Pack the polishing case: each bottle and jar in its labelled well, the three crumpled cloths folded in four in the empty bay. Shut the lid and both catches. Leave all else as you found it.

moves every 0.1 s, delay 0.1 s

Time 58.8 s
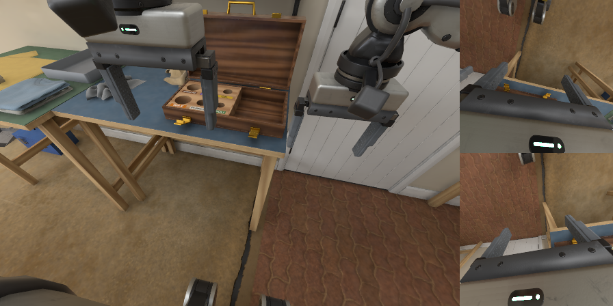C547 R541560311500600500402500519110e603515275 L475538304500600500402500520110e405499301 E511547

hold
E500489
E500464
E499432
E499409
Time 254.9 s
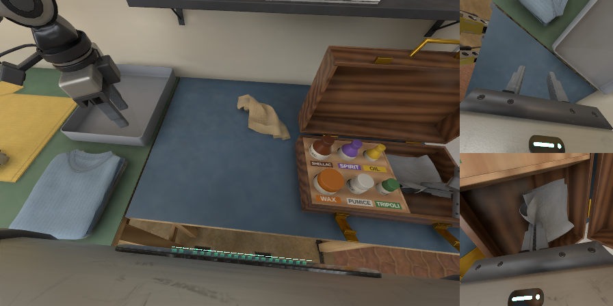C558 R627613296505587550509450586003e625520212 L437573321506600502468500595045e377515275 E505558

R500504496
R499504495
R500504495
R500503496
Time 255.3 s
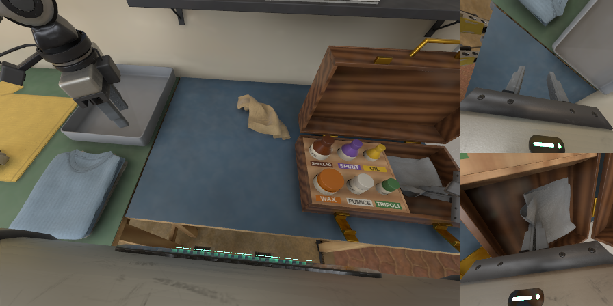C558 R627615294505587550509450586003e624520212 L437573321506600502468500595045e377515275 E505558

R500503497
hold
hold
R500501499
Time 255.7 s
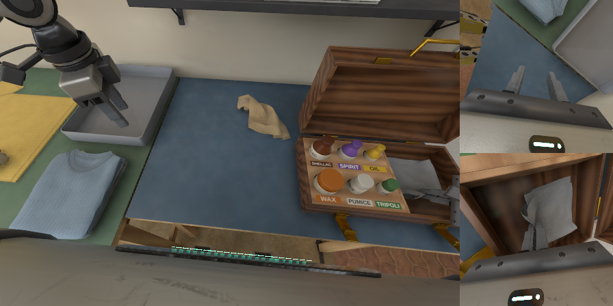C558 R627616293505586550509450586003e624520211 L437573321506600502468500595045e377515275 E505558

hold
hold
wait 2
R500499500500500499507
R500498500500500499520
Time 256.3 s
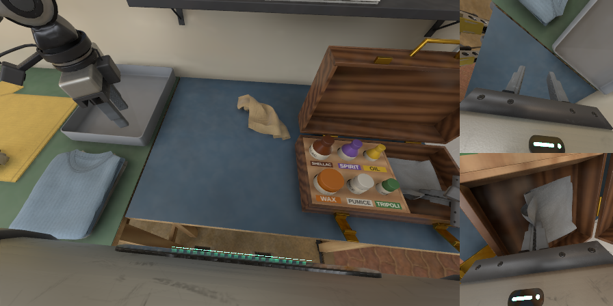C558 R627616292505587550509450586003e624520211 L437573321506600502468500595045e377515275 E505558

R500496499
R500494498500499500500
R499492496
R499490494
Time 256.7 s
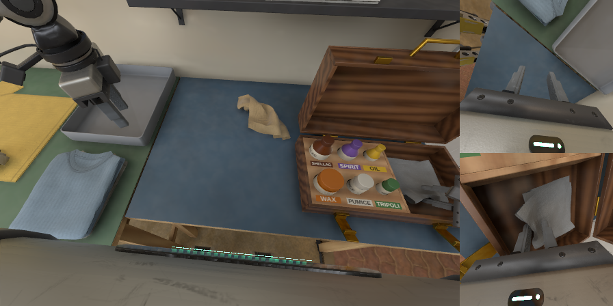C558 R627614292505587550508450586023e624519210 L437573321506600502468500595045e377515275 E505558

R499490494
R500490494500500500504
R499490494499500500500
R500488495498500500500e496496491
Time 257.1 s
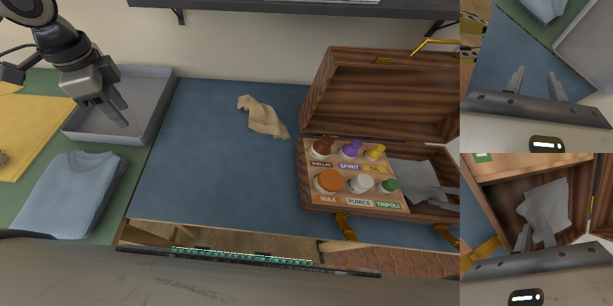C558 R627610289505587550507450586027e622516206 L437573321506600502468500595045e377515275 E505558

R500483498497500501500e496496493
R500479501495500501505e497494495
R500477502494500500500e498497497
R500476502494500500503
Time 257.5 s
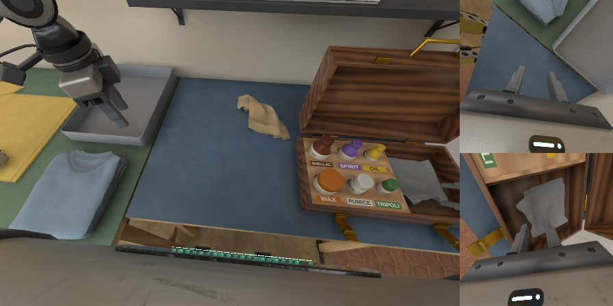C558 R627602288504589545508454589032e621513203 L437573321506600502468500595045e377515275 E505558

R500476502494500501500
R500477503494500501500
R500481503495500501500
R500486502496500500500
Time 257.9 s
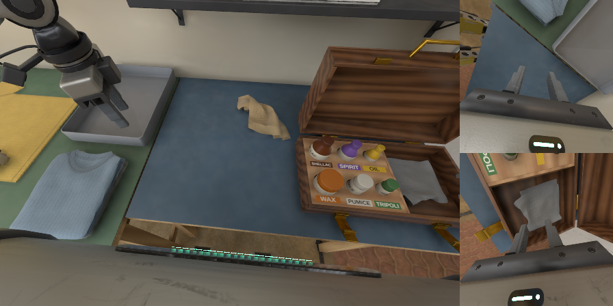C558 R627592289504593537508463592035e620513202 L437574321506600502468500595045e377515275 E505558

R500493501
R500498500
hold
hold
R496498501 L504501501500499500500
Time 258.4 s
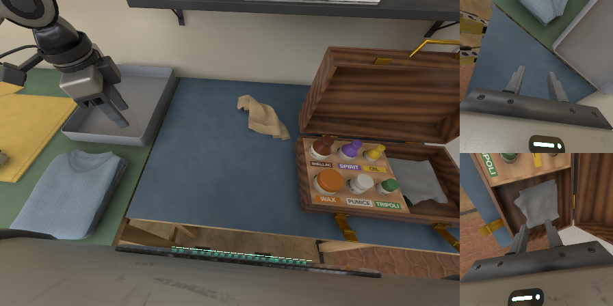C558 R627588289504594534508466594035e620513203 L437574321506600502468500595045e377515275 E505558

R492495502499500501503 L510503503500497500497
R485492504497500501500 L519505505500495501500
R478488507495500501500 L527506506500493501496
R472485509494500500500 L534508508499491501500
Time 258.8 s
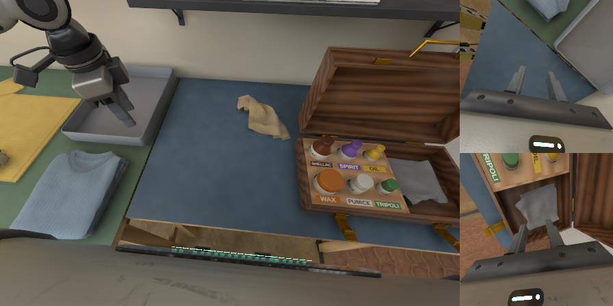C558 R623586290503595532509468594038e621513204 L441575323506600502464500593042e380514280 E505558

R468483510494500501500 L538510509499490501500
R467482510494500501500 L540510509500490500500e532493531
R467481510494501501503 L540510509500490500495
R467482509494502501500 L539509509500490501500
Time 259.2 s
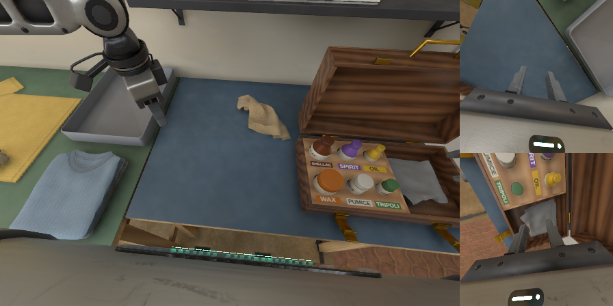C558 R610579294502597523509477597038e624516212 L457579326504600502451500587040e392511294 E505558

R469485509494503501500 L537510509500490501500
R474489508495506502500 L533510509500491500500
R478492506497510502500 L529510509500492500500
R482495504498513501500 L524509508500493500500e524501512
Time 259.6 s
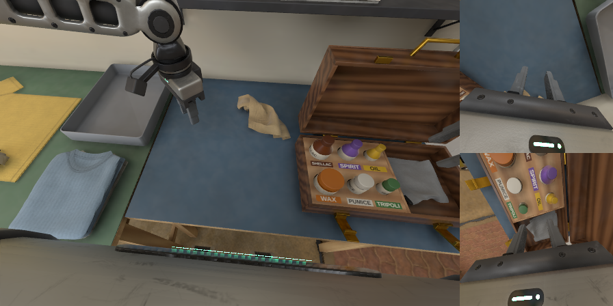C558 R596572298502599515515485598041e627522225 L473583330502600502439500579035e407511304 E505558

R485499502498516501500 L521509508500494500497
R486501502498518502500 L519509509500495500497
R486501502499518502500 L519509509500495500500
R486500502499518502500 L519509509500494500500
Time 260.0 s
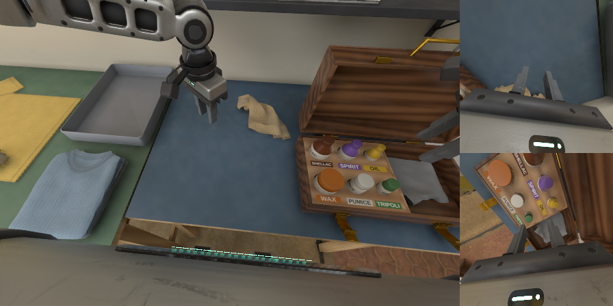C558 R589570299503599511537489592041e627526234 L483587334501600502431500573032e417512310 E505558

R487500502499518502500 L519509508500494500500
R487501502498518501500 L519510508500495500500
R486501502498518501500 L519509509500495500500
R486501502499518502500 L519510509500494500500
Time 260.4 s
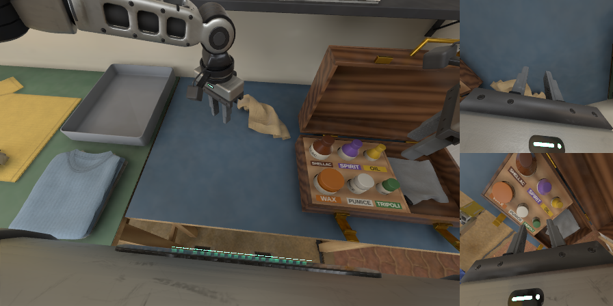C558 R583571300503600508561492579041e627529241 L492591338501600501426500567032e426516313 E505558

R487500502499518502500 L520509508500494500500
R487500502498518502500e497502515 L520509508500495500500e524506503
R486501502498518501500 L519509509500495500500e523506502
R486501502499518501500 L518510509500494500500e522507501
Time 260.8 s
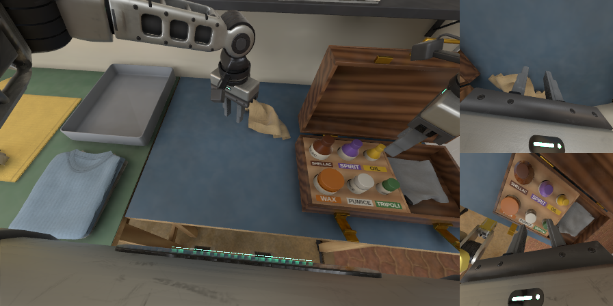C558 R577571301502600505580495559041e625531248 L500595342501600501420500560032e436519315 E505558

R486500502499518502500 L519510508500494500500
R486500501498518502500 L519509508500495500500
R486501501498517501500 L519509508500495500500
R487501502499516501500 L517511508500495500500
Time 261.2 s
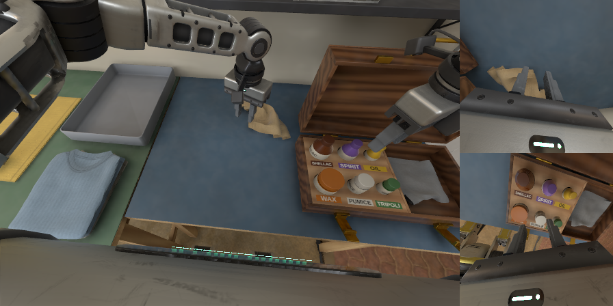C558 R571571302501600502594498535041e623533254 L508599346500600500415500553032e447523315 E505558

R488501502499515501500 L515512507500496500500
R490501501499513501500 L511514505500497500500
R491501501500511501500 L508517503500498500500
R492502500500509501500 L505519502
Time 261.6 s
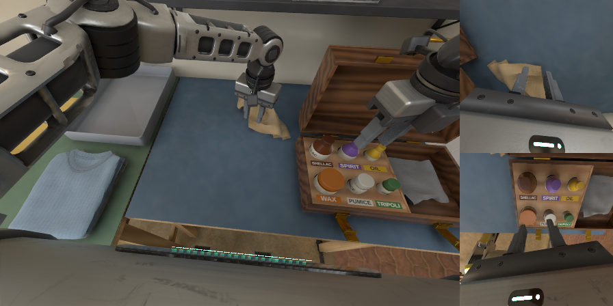C558 R566571302500600500599500513041e621534260 L515605349500600500412500547032e456528314 E505558

R492502500500508500500 L503519501
R493502500500506500500 L501517501
R494501501500505500500 L501515501
R496501500500504500500 L501511500
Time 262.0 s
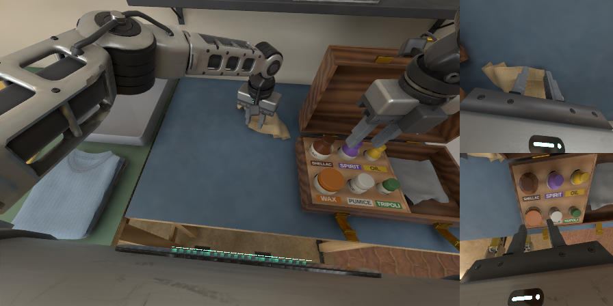C558 R562572302500600500600500501041e620535262 L516613349500600500412500547032e459534312 E505558

R498500500500503500500 L501507501
R499500500
hold
hold
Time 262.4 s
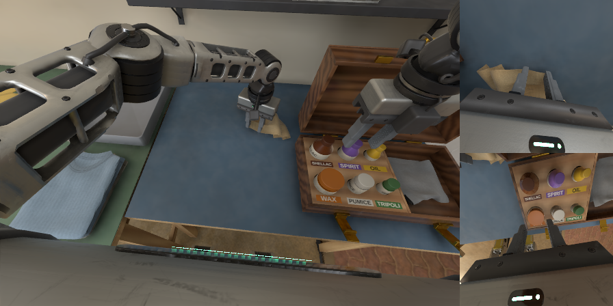C558 R561572302500600500600500496041e619536264 L517616350500600500412500547032e461537312 E505558

L500502500
L500504500
L500505500
L500504500
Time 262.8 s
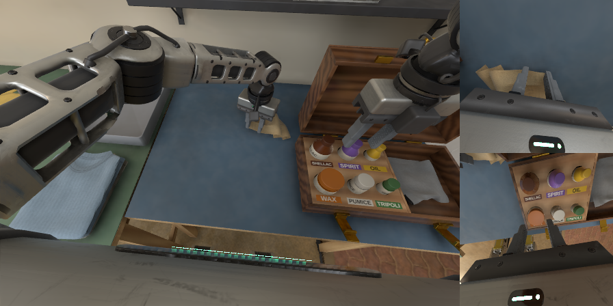C558 R561572302500600500600500496041e619536264 L517617350500600500412500547032e461537312 E505558

L500503500
hold
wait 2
L500501499
L500502499
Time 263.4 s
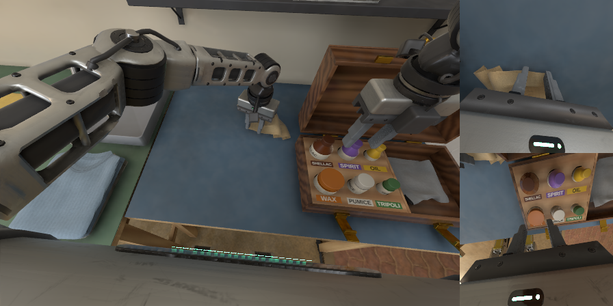C558 R561572302500600500600500496041e619536264 L517618350500600500412500547032e461538311 E505558

L500503500
hold
L500501500500500500497
L500501500501500500508
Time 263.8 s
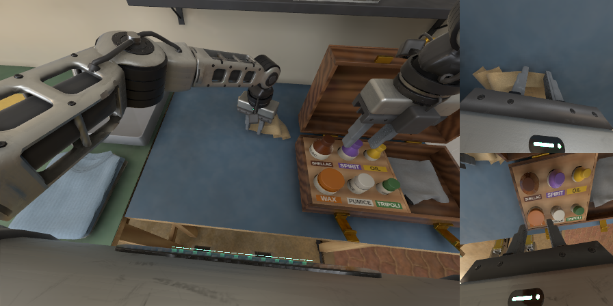C558 R561572302500600500600500496041e619536264 L517619349500600500412500547032e461539311 E505558

L500501500500500500504
L500501500500500500500
hold
L500501500
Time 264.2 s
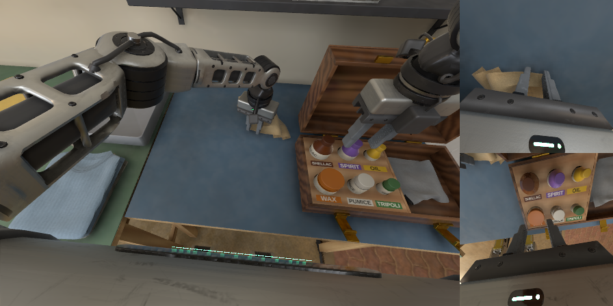C558 R561572302500600500600500496041e619536264 L517620349500600500412500547024e461539311 E505558

L500502501500500500496
hold
L500502500
hold
L500502500500500500495
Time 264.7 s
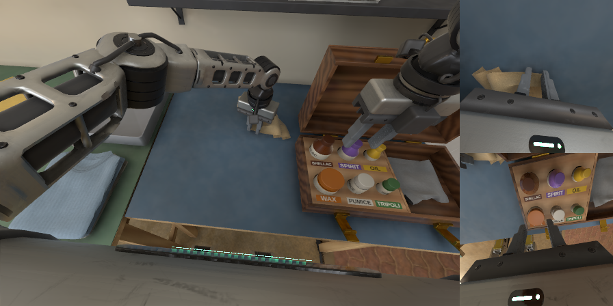C558 R561572302500600500600500496041e619536264 L517620350500600500412500547021e462539311 E505558

hold
hold
hold
L500501500500500500495
hold
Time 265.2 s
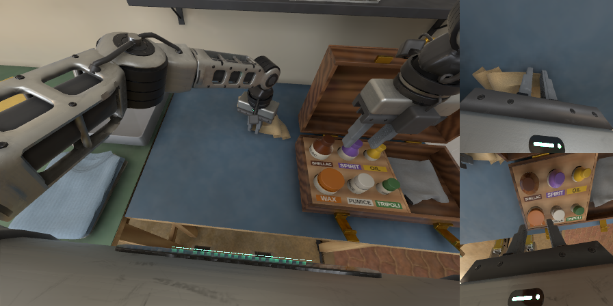C558 R561572302500600500600500496041e619536264 L517620350500600500412500547016e462539311 E505558

L499502500
hold
L500502500500500501494
L500501500500500501494
hold
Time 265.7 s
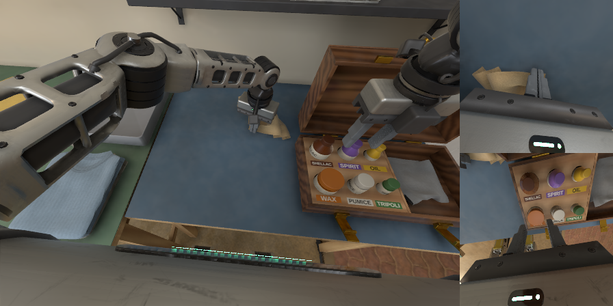C558 R561572302500600500600500496041e619536264 L517620350500600500412500547001e462539311 E505558

L499502500
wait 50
L499501499
L497498499499499500500
L495493498499498500500
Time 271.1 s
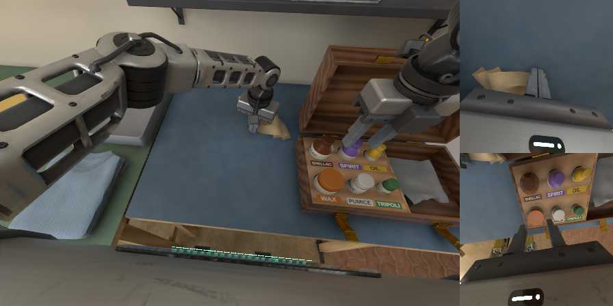C558 R561572302500600500600500496041e619536264 L517620350500600501412499547000e461539311 E505558

L494488498500498500500
L493485497500497500500
L492483497500497500500
L491483497500497500500
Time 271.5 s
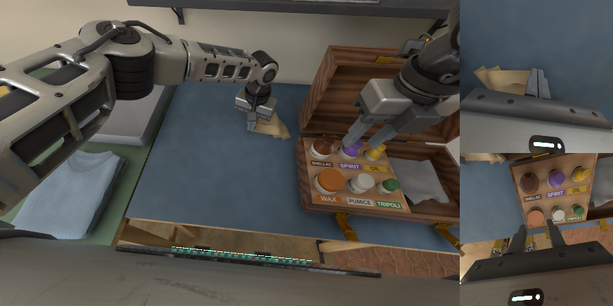C558 R561572302500600500600500496041e619536264 L514615348500600500410500544000e457536313 E505558

L491482497500497500500
L492482496499497500500
L491482496499497500500
L489483495500496500500e485483502
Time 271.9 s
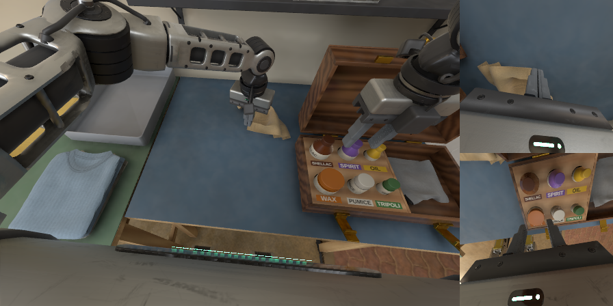C558 R561572302500600500600500496041e619536264 L511607347500600500408500540000e450530314 E505558

L489482494500496500500
L487481493499496500500
L486481492499496500500
L485480492500496500500
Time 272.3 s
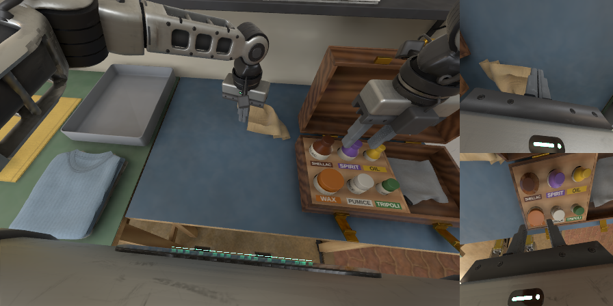C558 R561573302500600500600500496041e619536263 L506600344500600500406500534000e443524315 E505558

L485480492500496500500
L485480491500496500500
L485480491500496500500
L485480492499496500500
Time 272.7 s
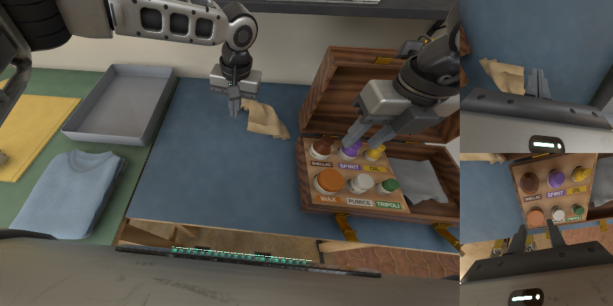C558 R561573302500600500600500496041e619536263 L499591340500600500404500528000e434518314 E505558

L485480492499496500500e484485495
L485480491500496500500
L485481491500496501500
L486483493500496501500
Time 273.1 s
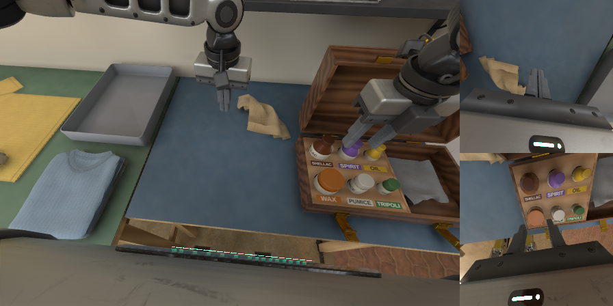C558 R561572302500600500600500496041e619536263 L492581337501600500403501522000e426511312 E505558

L489485494499497500500
L492489495499498500500
L495494497500499500500
hold
